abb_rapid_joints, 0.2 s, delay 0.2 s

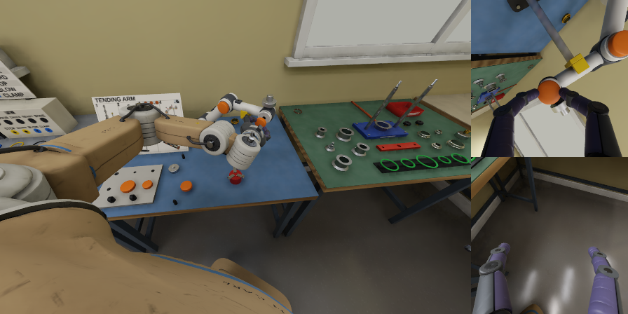R joints 80 71 -97 105 -59 -47 -114, 443 -541 121, 49 -43 -76, -64 -77 2, 126, tips 0 -74 146, 0 74 147. L joints 72 31 -87 112 -20 -91 -12, 561 186 266, 94 16 -30, 1 86 51, 32, tips 0 24 146, 0 -25 146. Torso joints 493. Base. Head 28 47. Camera 92 36 610, 60 32 -73, 47 -88 0
T_ROB_R: MoveAbsJ [79.8,70.7,-96.5,105.3,-59.4,-47.2,-113.9], vmax, fine, tool0;
T_ROB_R: g_MoveTo 126.1;
T_ROB_R: Set_thumb [0.0,-74.5,146.1];
T_ROB_R: Set_index [0.0,73.8,146.7];
T_ROB_L: MoveAbsJ [72.4,31.2,-87.0,112.4,-20.0,-90.7,-11.9], vmax, fine, tool0;
T_ROB_L: g_MoveTo 31.6;
T_ROB_L: Set_thumb [0.0,23.5,145.6];
T_ROB_L: Set_index [0.0,-24.6,146.0];
Set_torso [493.1];
Set_base [0.0,0.0,0.0];
Set_head [28.0,46.9];

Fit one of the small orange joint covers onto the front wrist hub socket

T_ROB_R: MoveAbsJ [79.7,70.7,-96.5,105.3,-59.3,-47.1,-114.0], vmax, fine, tool0;
T_ROB_R: Set_thumb [0.0,-74.4,146.1];
T_ROB_R: Set_index [0.0,73.6,146.8];
T_ROB_L: MoveAbsJ [74.9,30.4,-90.2,110.5,-20.0,-90.0,-9.1], vmax, fine, tool0;
T_ROB_L: g_MoveTo 16.7;
T_ROB_L: Set_thumb [0.0,0.1,136.6];
T_ROB_L: Set_index [0.0,9.0,130.9];
Set_base [0.1,0.1,0.0];
Set_head [27.9,47.0];
